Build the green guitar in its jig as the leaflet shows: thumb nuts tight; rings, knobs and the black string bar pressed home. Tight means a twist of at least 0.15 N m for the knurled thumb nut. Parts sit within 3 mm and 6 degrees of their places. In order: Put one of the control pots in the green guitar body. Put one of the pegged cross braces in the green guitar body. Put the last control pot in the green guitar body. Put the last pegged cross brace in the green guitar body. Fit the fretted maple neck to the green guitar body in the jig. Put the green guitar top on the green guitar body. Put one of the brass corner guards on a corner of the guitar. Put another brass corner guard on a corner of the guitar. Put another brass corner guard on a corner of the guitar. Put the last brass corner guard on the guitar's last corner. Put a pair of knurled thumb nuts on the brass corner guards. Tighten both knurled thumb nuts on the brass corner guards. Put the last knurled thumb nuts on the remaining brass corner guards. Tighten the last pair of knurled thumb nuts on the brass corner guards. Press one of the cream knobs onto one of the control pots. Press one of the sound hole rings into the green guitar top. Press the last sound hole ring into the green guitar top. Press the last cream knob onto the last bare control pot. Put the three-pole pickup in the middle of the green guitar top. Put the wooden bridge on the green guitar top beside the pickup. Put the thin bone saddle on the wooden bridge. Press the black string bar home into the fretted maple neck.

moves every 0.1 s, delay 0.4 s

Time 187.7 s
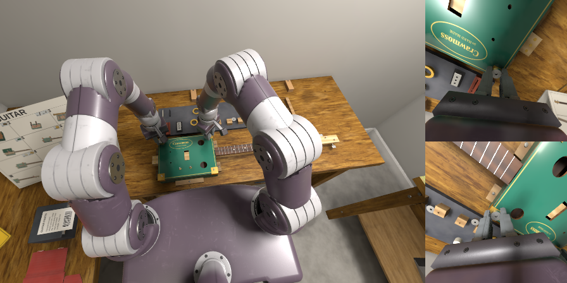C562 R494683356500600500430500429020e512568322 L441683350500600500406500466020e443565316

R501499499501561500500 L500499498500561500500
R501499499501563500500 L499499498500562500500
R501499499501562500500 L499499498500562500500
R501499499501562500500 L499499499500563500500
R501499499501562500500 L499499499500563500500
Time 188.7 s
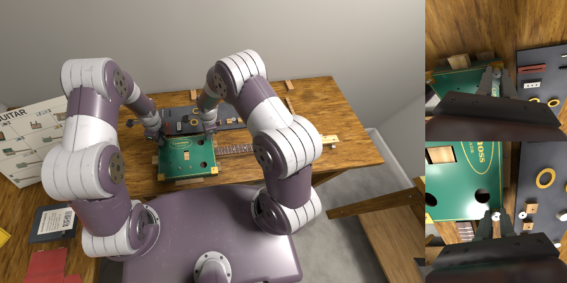C561 R493683356500600500486500599019e512568323 L441683350500600500531500595020e443566316

R501499499500528500510 L499499500501527499510
R501499499500513500500 L500499500500512499500
L500499500500503500500
hold
R501499499500496500500 L501499499501496500500
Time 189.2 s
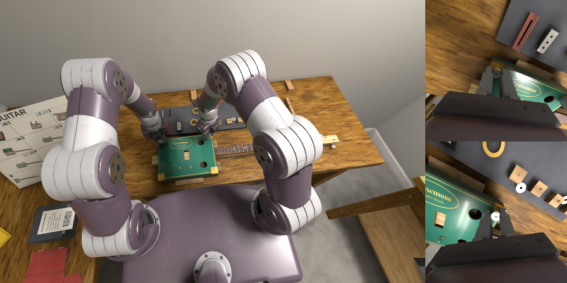C561 R494683356500600500573500569020e512568323 L441683350500600500595500530020e443566316

R501499499500476500500 L501499499500477500500
R500499499500455500500 L500499499500455500500
R500499499500444500500 L500499499500443501500
R500499499500441500500 L500499499500441501500
R501499499500441500500 L501499499500441500500
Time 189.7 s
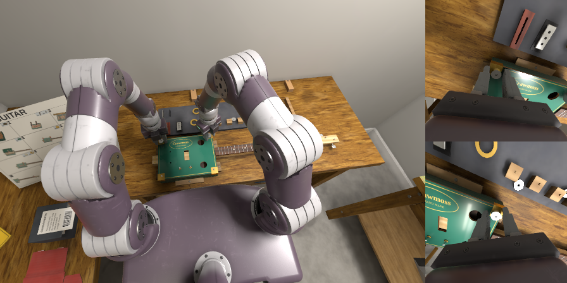C561 R494683356500600500574500567029e512568323 L441683350501600500596499529030e443566316

R501499499500441500500 L501499499500441500500
R500499499499442500500 L500499499500442500500
R500499499499441500500 L500499499500441501500
R500499499500441500500 L500500499499441500500
R501499499500440500500 L501500499499441500500
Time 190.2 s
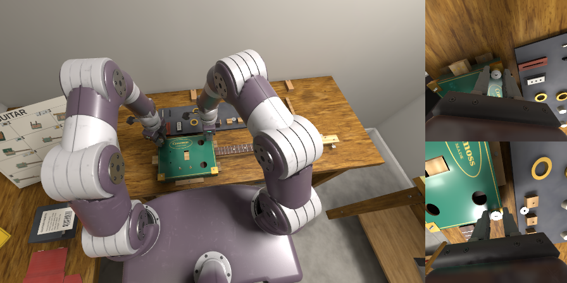C561 R494683356500600501482499598029e512568322 L441683350501600501526499597030e443565316

R501499499500441500500 L501499499500441500500
R501499499499442500500 L501499499500442501500
R500500499499441500500 L500499499500441500500
R500500500500441500500 L500499499500441500500
R500499499500441500500 L500499499500440500500
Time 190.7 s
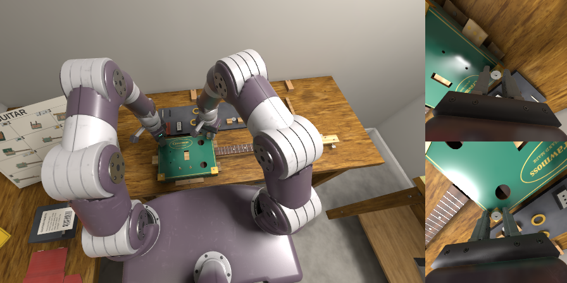C561 R494683356500600501405500533029e512568322 L441683350500600500429500570030e443566316

R501499499500441499500 L501499499500440500500
R501499499500441499500 L501499499500441500500
R501499499500440500500 L501499499500441500500
R500499499499441500500 L501499499500442500500
R500499499499441500500 L500499499500441500500
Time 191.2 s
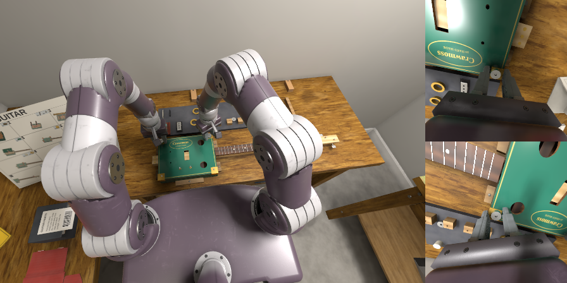C561 R494683356500600500425500434029e512568323 L441683350500600501404501472030e443566316

R500499499500441500500 L500499500500441500500
R501499499500442500500 L500499500499442500500
R501499499500441500500 L501499499499440501500
R501499499500442500500 L501499499500441501500
R500499500500441500500 L501499499501441501500
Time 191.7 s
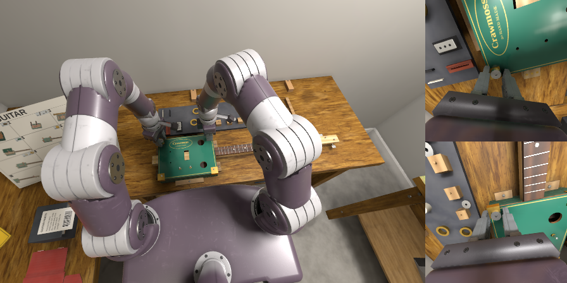C561 R494683356500600500521500402029e512568323 L441683350501600501477501403030e443565316

R500499499500440500500 L500499499500441500500
R500500499500442500500 L500499499500442500500
R501499499500445500470 L500499499500445501470
R501499499500465500500 L501499499500465501500
R501499499500486500500
